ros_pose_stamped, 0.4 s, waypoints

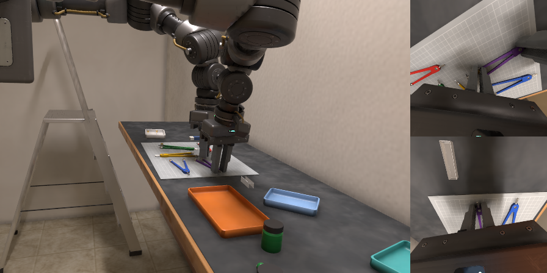R 532 -143 17, 0 18 -98, -100 0 0, 15. L 547 -41 26, 0 0 -100, -78 -63 0, 7. Base. Camera 105 -786 257, 50 84 -21, 87 -50 6
right_pose: {position: {x: 0.5317, y: -0.1427, z: 0.0167}, orientation: {x: -0.705, y: 0.703, z: 0.063, w: 0.066}}
right_gripper: {position: 0.0148}
left_pose: {position: {x: 0.5473, y: -0.0409, z: 0.0258}, orientation: {x: 0.902, y: -0.432, z: 0.000, w: 0.001}}
left_gripper: {position: 0.0067}
base: {forward: 0.0000, left: 0.0000, turn_left: 0.000}

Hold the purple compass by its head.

right_pose: {position: {x: 0.5320, y: -0.1423, z: 0.0165}, orientation: {x: -0.706, y: 0.702, z: 0.064, w: 0.067}}
right_gripper: {position: 0.0082}
left_pose: {position: {x: 0.5452, y: -0.0419, z: 0.0246}, orientation: {x: 0.743, y: -0.669, z: -0.001, w: -0.001}}
left_gripper: {position: 0.0001}
